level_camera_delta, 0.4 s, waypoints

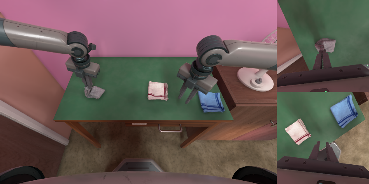R 214 490 312, 0 100 0, 70 0 -71, 27. L -263 520 411, -18 98 6, 96 18 -19, 5. Base. Head 0 54. Camera 710, 0 82 58, 100 0 0

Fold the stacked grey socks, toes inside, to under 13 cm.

R501500500500500500500 L533532497500512508499 B500500500
